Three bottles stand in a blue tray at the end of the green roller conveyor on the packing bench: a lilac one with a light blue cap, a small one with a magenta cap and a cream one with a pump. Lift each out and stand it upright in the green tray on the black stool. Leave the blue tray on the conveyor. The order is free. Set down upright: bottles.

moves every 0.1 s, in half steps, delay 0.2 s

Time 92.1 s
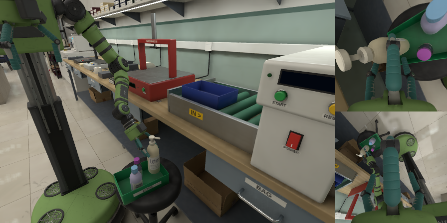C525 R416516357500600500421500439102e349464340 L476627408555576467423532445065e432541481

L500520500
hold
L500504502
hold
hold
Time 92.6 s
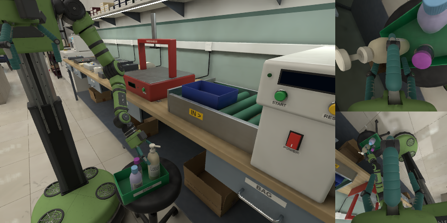C525 R416516357500600500421500439102e349464340 L476636407556576467423532445065e428544475

L500504500502500502519
hold
hold
hold
L498498502
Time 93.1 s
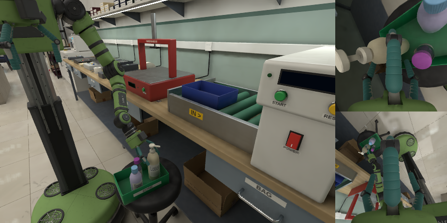C525 R416516357500600500421500439102e349464340 L476636407555577467423532445085e428544474

L488484508
L475466516
L459442527
L444422533
L435408537e513466590
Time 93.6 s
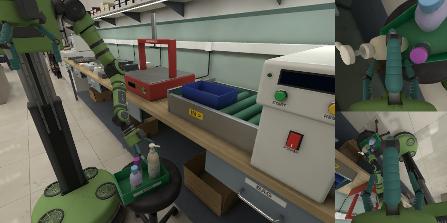C525 R416516357500600500421500439102e349464340 L473633409555577467423532445084e429543478

L432402539
L439400536
L446404533
L459418523
L471438517
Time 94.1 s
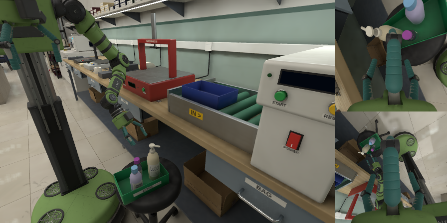C525 R416516357500600500421500439102e349464340 L460613417555577467423532445084e431537496

L484464507
L495484503
hold
hold
hold
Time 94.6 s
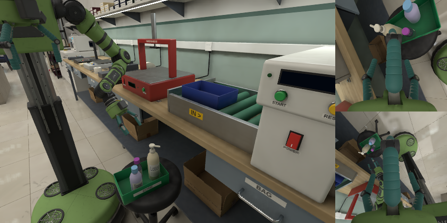C525 R416516357500600500421500439102e349464340 L455603420555577467423532445084e432532503

hold
hold
hold
hold
hold
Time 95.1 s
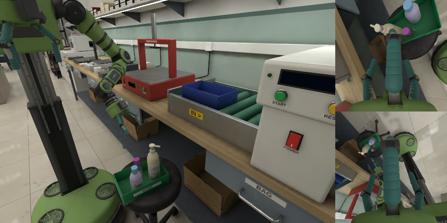C525 R416516357500600500421500439102e349464340 L455603420555577467423532445084e432532503

hold
